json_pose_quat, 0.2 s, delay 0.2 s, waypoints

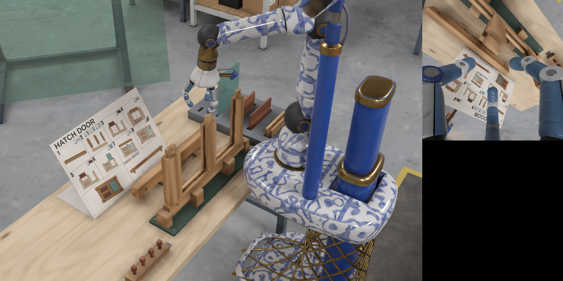R 354 178 327, 12 0 -99, -15 99 -2, 56, tips 0 -36 147, 31 18 146, -31 18 147. Base. Camera -423 1317 1286, 42 -65 -63, -84 -54 0
{"arm": {"position": [0.354, 0.178, 0.327], "rotation": [0.062, -0.078, 0.995, -0.007], "gripper": 0.056, "thumb": [0.000, -0.036, 0.147], "index": [0.031, 0.018, 0.146], "middle": [-0.031, 0.018, 0.147]}, "base": [0.000, 0.000, 0.000]}

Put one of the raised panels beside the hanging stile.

{"arm": {"position": [0.354, 0.075, 0.329], "rotation": [0.094, 0.132, 0.986, 0.027], "gripper": 0.052, "thumb": [0.000, -0.033, 0.147], "index": [0.029, 0.017, 0.146], "middle": [-0.029, 0.016, 0.147]}}
